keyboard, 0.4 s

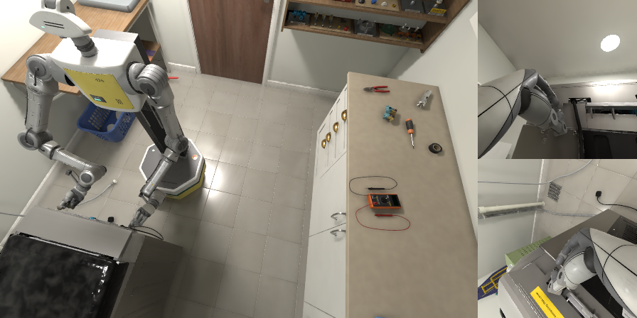R -898 1102 251, -50 -8 -86, -40 91 14, 5, tips 17 36 122, 18 66 124, 7 47 80, -11 44 71. L -524 1101 165, -50 -8 -86, -40 90 15, 5, tips 17 -36 122, 18 -66 123, 7 -47 80, -11 -44 71. Base. Camera 1090, 1 90 44, 100 -1 0

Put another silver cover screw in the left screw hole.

R> a2 s5 L> s5 x1
